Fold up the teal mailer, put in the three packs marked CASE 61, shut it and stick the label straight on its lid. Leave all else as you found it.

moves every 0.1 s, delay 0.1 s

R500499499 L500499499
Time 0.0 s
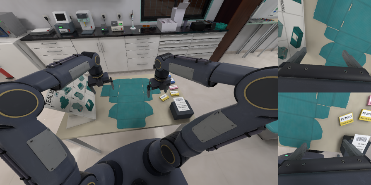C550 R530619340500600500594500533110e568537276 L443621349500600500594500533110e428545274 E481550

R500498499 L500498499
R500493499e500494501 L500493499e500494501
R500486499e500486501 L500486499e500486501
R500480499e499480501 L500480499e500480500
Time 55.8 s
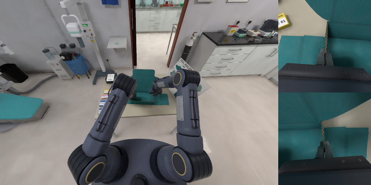C552 R539693388500597524600501499003e555577324 L482695390503583556600500494002e485579317 E500552

R499499500500500500522 L499505498
L499506497501500500500
L499507497501499500500
R499496497 L499508496
R500477488500501499500 L499506496501499500500
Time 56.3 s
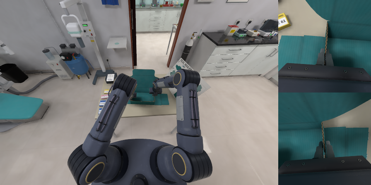C552 R539693388500597524600501499016e555577324 L482696390503582557600500494002e485580317 E500552

R504458481500502499500 L499503496
R522459482499503500500
R543474489498503500500
R557490497497501500500 L497503498
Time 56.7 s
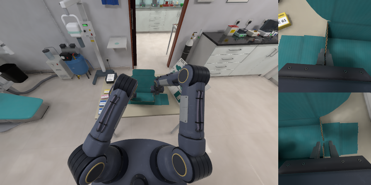C552 R543679382501597523600500496025e558565317 L483695390503582557600500495002e486579317 E500552

R561499503497500500500 L495503499
R562505505497500500500 L493503499
R559510504497500500500 L492503499
R544524501 L494506499501500498500
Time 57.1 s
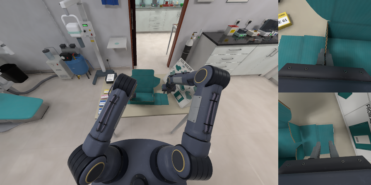C552 R568678383501598519600500495025e574567314 L481695390503582557600500495002e485579317 E500552

R525536499 L496508499501500495500
R509539499 L496509499501500494500
R501534499 L496509499501500494500
R491519495
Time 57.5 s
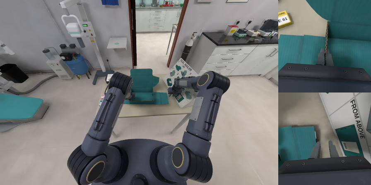C552 R581691383501599517600500495025e582578318 L480696390507582557600494495002e479579320 E500552

R483505491500500501500
R481492494500500507500
R479485499500500513500
R480480501501500516500 L501509498501500501500
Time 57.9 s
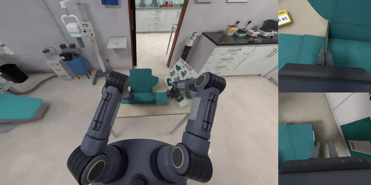C552 R578695381497598517600504495023e582579319 L479696390509582556600492495002e477578321 E500552

R479476501501500517500 L500509498501500503500
R479476501500500515500 L500509498501500504500
R479477501500500512500 L500509498501500504500
R477477501500500508500
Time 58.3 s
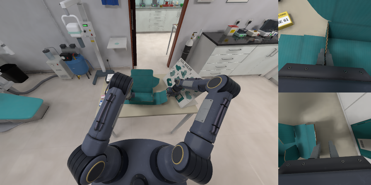C552 R570687381475595518596526495024e592578313 L479696390505582557600498495002e481579319 E500552

R477478501500500504500
R477481504500500499500
R478483506500500495500
R478485505500500492500
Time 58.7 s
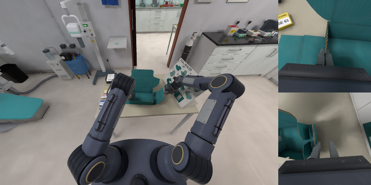C552 R561678382469593518594532495024e591574312 L480696390503582557600500494002e483579319 E500552

R478486503500500492500
R485491501500500495500
hold
hold
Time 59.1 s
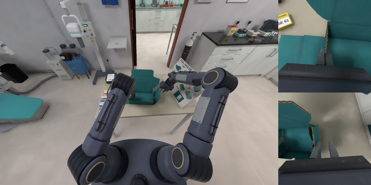C552 R553672384478596518597523495024e581569313 L480696390503582557600500495002e484579318 E500552

hold
hold
R497497500500500493540
R494494500500500486500
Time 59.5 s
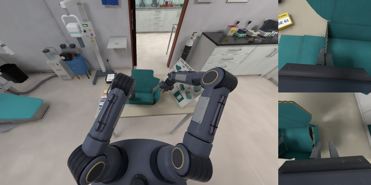C552 R553672384478596518597523495024e581569313 L480696390503582557600500494002e483579318 E500552

R482493500500500484500e462489505
R474495501500500486500e460494506
R469501500500500491500
R468510499
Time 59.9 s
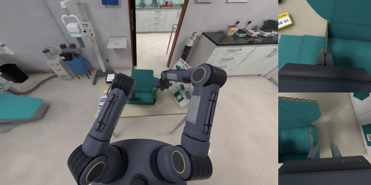C552 R547669385498598518600503495042e566564315 L480696390503582557600500495002e483579319 E500552

R472516498503500499500
R477519497507500500500
R484524498511500500500
R490528499514500499500
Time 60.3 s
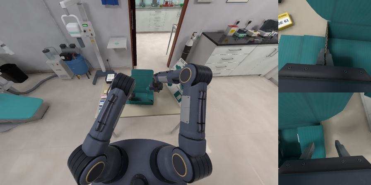C552 R536675384502597523600500494064e556565317 L480695390503582557600500495002e483579318 E500552

R495529499515499499500
R497529499515499499500
R500533499514500499500
R501533501512500498500
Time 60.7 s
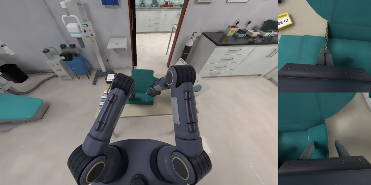C552 R534685385502590544600501494064e539567318 L480696391503582557600500495002e483580319 E500552

R502516502508500499500 L499508498
hold
hold
hold
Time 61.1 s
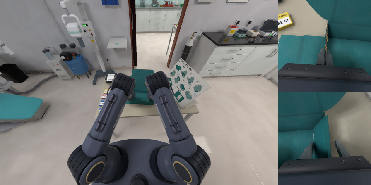C552 R534694385502584555600501495065e521576318 L480695390503582557600500495002e484579318 E500552

R504500500500500499460
R506501500500500499460
R507502500500501499460
R508501501500501499460
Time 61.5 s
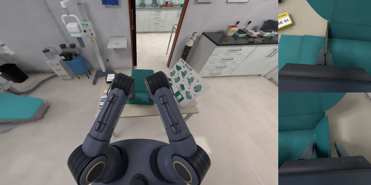C552 R534694385502584554600500496055e521576318 L480696390503582556600500495002e484579318 E500552

R509501501500502499460
R510501502501502499490
R508501501502502499490
R508500500502501498490
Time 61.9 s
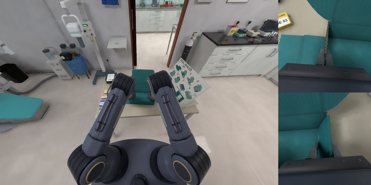C552 R534695385501585553600501496034e524576318 L481696390503583556600500495002e484579318 E500552

R507500500502501499490
R507500500502501499490
R507500500502501499490
R507500500502501498490
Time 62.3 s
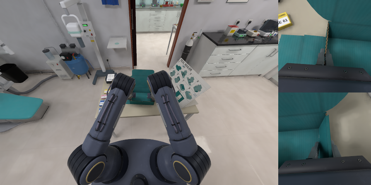C552 R534695385502585553600501495031e523576318 L481696390503583556600500495002e484579318 E500552

R506500500502500499490
R506500500502500499500
R505500500502500498490
R505500500501500498490
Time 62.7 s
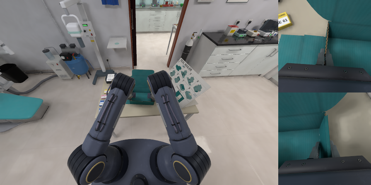C552 R535695385502585553600501495027e523576318 L481696390504583556600500494002e483579318 E500552

R504500500501500499490
R504500500502500498490
R503500500502500498490
R503500500501500499490
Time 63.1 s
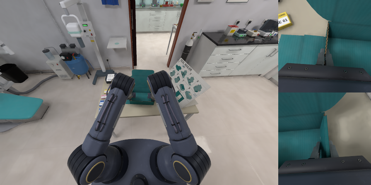C552 R535695385502584554600501495023e523576318 L481696390503583556600500495002e483579318 E500552

R502500500501500499490
R502500500502500498490
R502500500501500498490
R501500500501500499490
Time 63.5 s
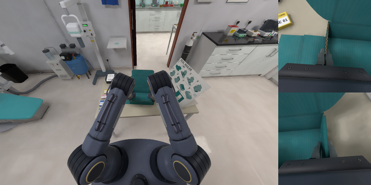C552 R536695385502584554600501495019e523576318 L480696390503583556600500495002e483579318 E500552

R501500500502500499491
R500500499502500499491
R500500499501500499492
R499500500501500499493
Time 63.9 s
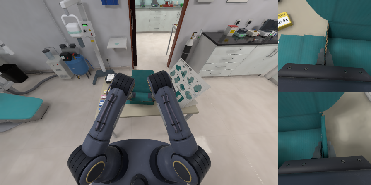C552 R536695385502584554600501495014e523576318 L480696390503583556600500495002e483579318 E500552

R498500500501500499493
R498500499501500499494
R498500499502500500495
hold
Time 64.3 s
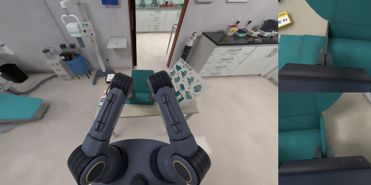C552 R536695385503584553600500495009e523576318 L480696390503583555600500495002e482579318 E500552

R497503500501500500500
R497506500
R497509500
R497512500
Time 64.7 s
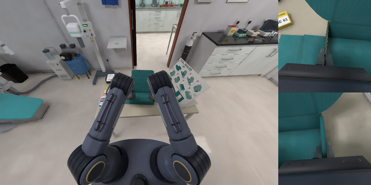C552 R536695386503584553600500495009e523576319 L480696390503583555600500495002e482579319 E500552

R497514499
R497516499
R497517499501500500505
hold
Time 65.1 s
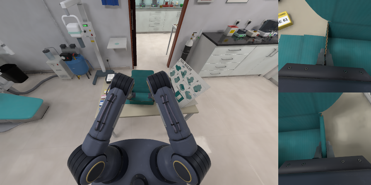C552 R536695386503584554600500495009e523577320 L480696391503583555600500495002e482580320 E500552

R497516499
hold
hold
hold
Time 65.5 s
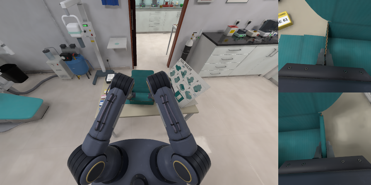C552 R536695386503584554600500495009e523577320 L480696391503583555600500495002e482580320 E500552

hold
hold
hold
hold
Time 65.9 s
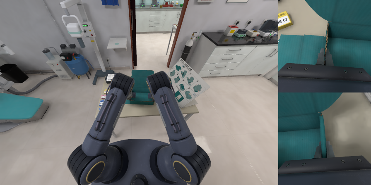C552 R536695386503584554600500495009e523577320 L480696391503583555600500495002e482579320 E500552

L500500500500500500500
hold
hold
hold
R497513499501500500490 L499500500500500500521
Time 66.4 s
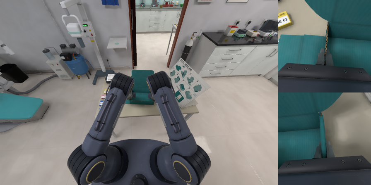C552 R537695386503584554600500495009e523577319 L480696390503583555600500495002e482579319 E500552

R497512499
R498511499
R498509499 L499498499
L498484489499500500500
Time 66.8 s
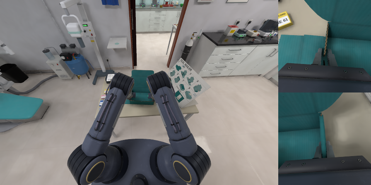C552 R537695386503584554600500495009e523577319 L480696390503583555600500495023e482579319 E500552

L497469479494500500500
L498464481485500501500
L495467491480500501500
L482470500480500501500
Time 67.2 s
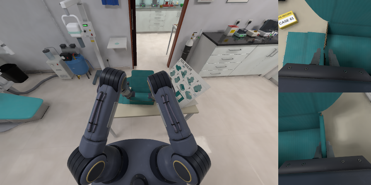C552 R536695386503585553600500495009e523577319 L479686384502589546600500495023e470568316 E500552

L469477503482500501500
L457487506488500500500
L449497509494500500500
R499509499502501502500 L445502511497500500500
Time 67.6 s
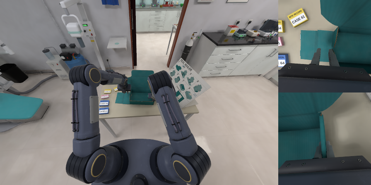C552 R536695385503585553600500495009e524576319 L468676385501597523600500495023e445566318 E500552

R500509499502501505500 L444504511497500500500
R500509499502501506500 L449510509
R500508500503501507500 L453518508498500500500
L469527505
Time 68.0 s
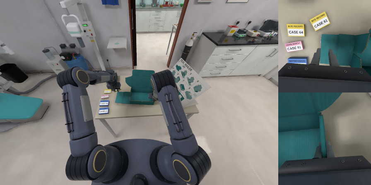C552 R537695385499585553600504495009e529576320 L444679389501598518600500495023e431572319 E500552

L484533502
L495534500
L500528498
L509516493
